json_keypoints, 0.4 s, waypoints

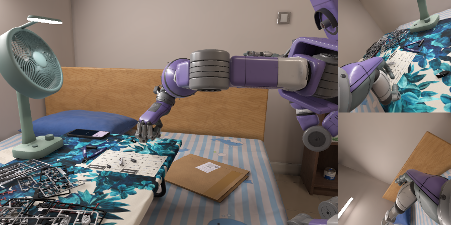R 563 -13 537, 66 74 16, 75 -65 -12, 96, tips 15 -12 123, 21 106 124, 4 106 125, -13 107 122. L 481 512 255, -1 0 -100, 28 -96 0, 8, tips 17 -31 107, 18 -63 108, 7 -43 73, -10 -40 65. Camera -267 903 563, 82 -51 -24, -53 -85 1
{"right": {"points": [484.0, -101.6, 518.5, 519.6, 24.2, 544.3, 606.8, -51.0, 530.0], "thumb": [15.0, -12.0, 123.1], "index": [21.1, 105.6, 124.2], "middle": [4.0, 106.3, 125.3], "ring": [-12.5, 106.7, 121.6]}, "left": {"points": [481.5, 511.7, 374.9, 484.7, 498.9, 254.8, 477.0, 525.3, 254.9], "thumb": [17.3, -30.6, 106.6], "index": [17.7, -63.2, 108.0], "middle": [6.5, -43.2, 72.6], "ring": [-9.9, -40.4, 65.4]}}

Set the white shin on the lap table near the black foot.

{"right": {"points": [483.9, -101.4, 518.5, 519.5, 24.4, 544.3, 606.6, -50.8, 530.0]}, "left": {"points": [459.2, 571.8, 376.1, 457.3, 556.9, 256.1, 461.5, 586.4, 256.1], "thumb": [17.3, -28.9, 106.7], "index": [17.7, -64.4, 107.3], "middle": [6.5, -43.2, 73.7], "ring": [-9.9, -40.4, 65.5]}}
